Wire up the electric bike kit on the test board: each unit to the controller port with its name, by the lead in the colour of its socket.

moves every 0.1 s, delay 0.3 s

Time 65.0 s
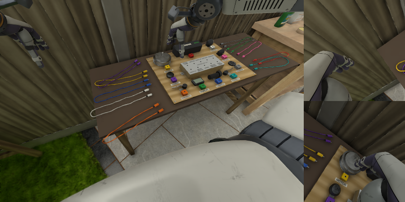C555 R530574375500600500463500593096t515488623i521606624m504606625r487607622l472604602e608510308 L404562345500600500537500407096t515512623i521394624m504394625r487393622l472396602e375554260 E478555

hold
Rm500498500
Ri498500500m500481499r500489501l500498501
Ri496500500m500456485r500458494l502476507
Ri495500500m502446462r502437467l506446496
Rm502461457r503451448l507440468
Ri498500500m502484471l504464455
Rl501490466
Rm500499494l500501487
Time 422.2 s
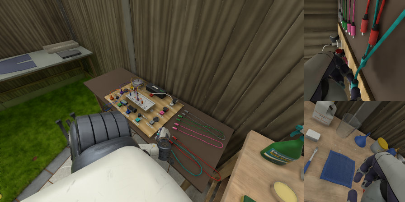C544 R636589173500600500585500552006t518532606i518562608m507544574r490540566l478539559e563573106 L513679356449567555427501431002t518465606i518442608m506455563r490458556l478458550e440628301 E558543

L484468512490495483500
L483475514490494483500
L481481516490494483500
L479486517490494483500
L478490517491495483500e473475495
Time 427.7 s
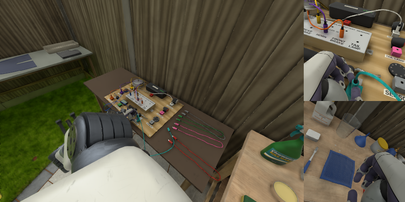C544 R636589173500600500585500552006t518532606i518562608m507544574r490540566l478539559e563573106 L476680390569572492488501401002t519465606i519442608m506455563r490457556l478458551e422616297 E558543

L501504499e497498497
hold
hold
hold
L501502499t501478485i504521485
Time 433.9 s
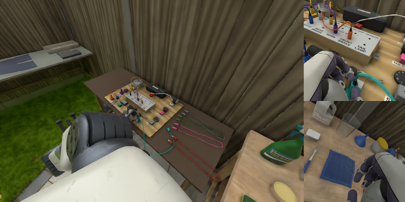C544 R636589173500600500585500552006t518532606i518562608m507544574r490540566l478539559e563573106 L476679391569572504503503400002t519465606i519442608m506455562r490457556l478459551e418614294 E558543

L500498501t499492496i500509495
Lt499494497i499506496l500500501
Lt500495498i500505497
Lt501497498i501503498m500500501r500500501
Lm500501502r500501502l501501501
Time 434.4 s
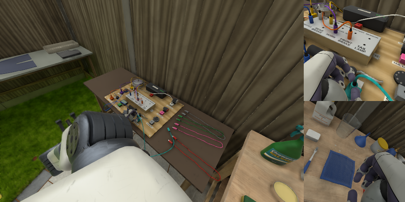C544 R636589173500600500585500552006t518532606i518562608m507544574r490540566l478539559e563573106 L476679390569572504504503400002t517466607i519443608m507455562r490457555l478458550e417613294 E558543

Lt500497498m500501503l501501502
L499499500r500501502
hold
hold
hold
hold
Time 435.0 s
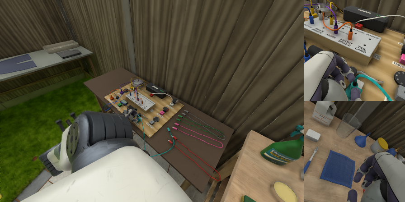C544 R636589173500600500585500552006t518532606i518562608m507544574r490540566l478539559e563573106 L476679390569572504504503400002t517466607i519442608m506456565r490458558l478459552e417613294 E558543

L500498500
Lt500496498i500504498
Lr500500499
Lt501496498
Lm500500499l500500499
hold
Li501505497r499499499
hold
L499498500t501495498m500499499
hold
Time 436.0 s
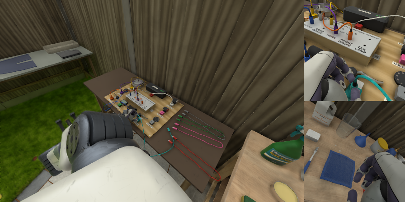C544 R636589173500600500585500552006t518532606i518562608m507544574r490540566l478539559e563573105 L476679390569572504504503400002t517466607i518443608m507456564r490457557l478459552e417613293 E558543

Li501506497r500500499
Lt501494497l500499499
hold
Lt501493497
Lt501497499i501503499
Lt500501500i500501500
L500500499t500502500i500498500
Lt500504500i499496500
hold
Lt500501500i499496500m500500501r500500501l500501501
Lt501499499i500498499m500501505r500501504l500501503
Lt501498499m500500506l501502505
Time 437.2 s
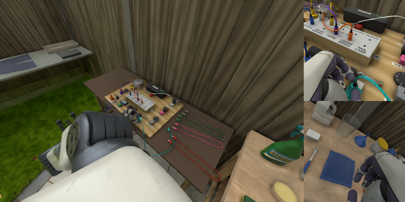C544 R636589173500600500585500552006t518532606i518562608m507544574r490540566l478539559e563573106 L476678390570572505504503400008t517470607i518440609m507455563r490457556l478458551e417613294 E558543

L500500500m500500506r500502506l501501503
L500499499t500499500m500501505l501501504
L496494499m500501504r500501505l501501504
L488487499m500501503r500500502l501501503
L482479498501501501500r500500502
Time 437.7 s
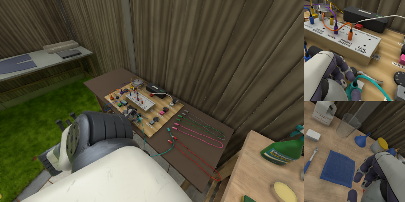C544 R636589173500600500585500552006t518532606i518562608m507544574r490540566l478539559e563573106 L476678390569572505504503400008t518469606i518437608m507455570r490459562l478460555e417613294 E558543

L481472497502503504500l500500501
L488470496505507507500
L499473497507510510500
L510479496508512512500e488482506
L518483495509513513500e494490506
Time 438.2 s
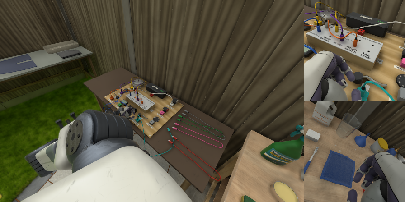C544 R636589173500600500585500552006t518532606i518562608m507544574r490540566l478539559e563573106 L470669389567574504501505400007t518469607i518437608m507457574r490460566l479461559e412607292 E558543

L522487494509513513500e500500501
L524488494509513512500e506509499
L526490494509512512500e508511500
L527491493509512513500e507510503
L529493492509512513500e507508506
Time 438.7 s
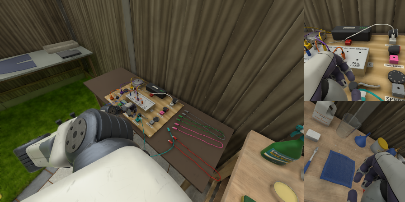C544 R636589173500600500585500552006t518532606i518562608m507544574r490540566l478539559e563573106 L475661387551586504478517404007t518469607i518437608m507457574r490460566l478461559e407600293 E558543

L531494492508513513500e508509508
L532495492508513513500e510510509
L531496492509513513500e510509511
L531497491509512512500
L532499491509512512500
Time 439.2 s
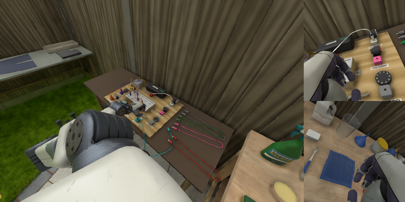C544 R636589173500600500585500552006t518532606i518562608m507544574r490540566l478539559e563573106 L489657383532594508454523414007t518469607i518437608m507457574r490460566l478461559e411605295 E558543

L533500491509513513500
L533502491509513513500
L532504491509513513500
L533506491509512513500
L533507491509513513500
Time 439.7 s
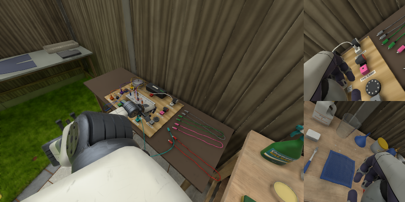C544 R636589173500600500585500552006t518532606i518562608m507544574r490540566l478539559e563573106 L504656379514597519432523430007t518469607i518437608m507457574r490460566l478461559e417610301 E558543

L532509491508512513500
L532512491509513513500
L531516491509513513500
L529521491509513512500
L526528492508511511500
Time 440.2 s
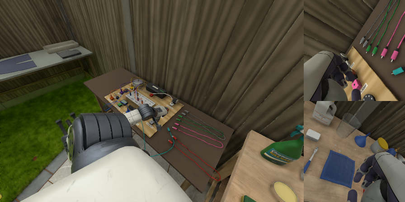C544 R636589173500600500585500552006t518532606i518562608m507544574r490540566l478539559e563573106 L519660375497595532415515450007t518469607i518437608m507457574r490460566l478461560e426615309 E558543

L522530494507510510500
L517527495505508508500
L510519497503506505500
hold
hold
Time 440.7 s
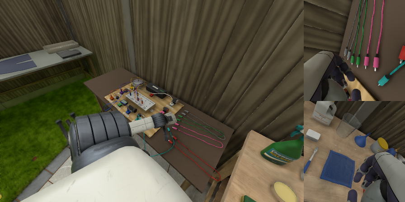C544 R636589173500600500585500552006t518532606i518562608m507544574r490540566l478539559e563573106 L532671372487587547405502469007t518469607i518437608m507457574r490460566l478461560e437621314 E558543

L500499500500500500500
hold
hold
hold
hold
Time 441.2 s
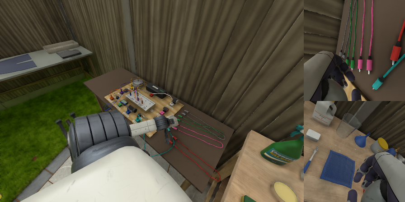C544 R636589173500600500585500552006t518532606i518562608m507544574r490540566l478539559e563573106 L533675372486586549404500473007t518469607i518437608m507457574r490460566l478461560e440623315 E558543

L500500500
L500501500
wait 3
L500505500505499501500t500502500i500498500
L499511499510499503500
L499518498515499504500
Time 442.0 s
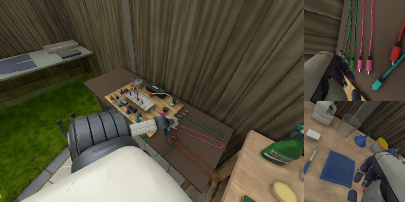C544 R636589173500600500585500552006t518532606i518562608m507544574r490540566l478539559e563573106 L533675372486586549404500472007t518469607i518437608m507457574r490460566l478461560e440623315 E558543

L499521498517499505500
L500522497517499505500
L500520498515499505500
L500518499510499503500
L500515500506500501500
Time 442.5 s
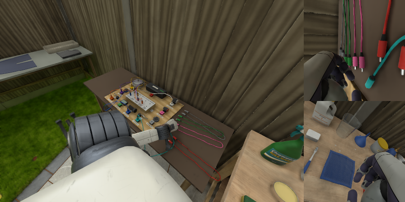C544 R636589173500600500585500552006t518532606i518562608m507544574r490540566l478539559e563573106 L533682372480574565404500471010t518471607i518435608m507457574r490460566l478461560e444629305 E558543

L501512501502500500500
L502510501
hold
hold
hold
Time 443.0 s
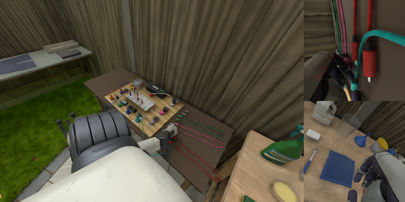C544 R636589173500600500585500552006t518532606i518562608m507544574r490540566l478539559e563573106 L533689372477564573405500470010t517471606i518435608m507457574r490460566l478461560e450634295 E558543

hold
hold
L500504500t502500500
L500505500
Li499499501
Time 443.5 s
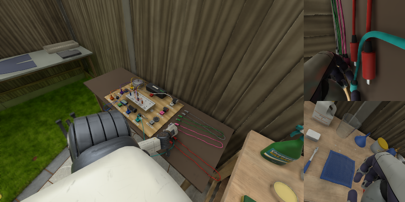C544 R636589173500600500585500552006t518532606i518562608m507544574r490540566l478539559e563573106 L534690372478564573405501470009t516470606i518436607m507457574r490460566l478461560e451634295 E558543

L500505499t502501501i499499501
Lt503501501
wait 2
Lt502496501i501504501
hold
Lt501495500i500505500
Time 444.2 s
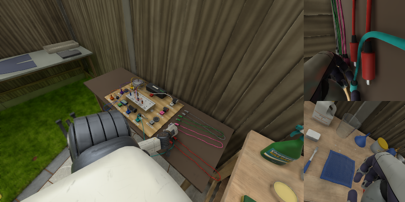C544 R636589173500600500585500552006t518532606i518562608m507544574r490540566l478539559e564573106 L534690373478564573405501470009t516470606i518436607m507457574r490460566l478461560e451634295 E558543

Li501505500
Li501505500
Lt501502500i501505500
Li500501499
Lt501491495i502511494m500500499r500500499l501500499
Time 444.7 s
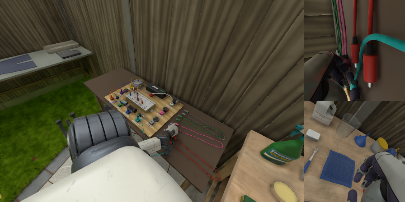C544 R636589173500600500585500552006t518532606i518562608m507544574r490540566l478539559e563573106 L534689373478564573405501470003t517466606i518439608m507457574r490460566l478461560e451634295 E558543

Lt503478487i505521485m500500497r500500497l501500497
Lt504473481i506526480
L497504499m500500497r500500497l501500497
L497501499m500500497r500500497
L497496499m500500497l501500498
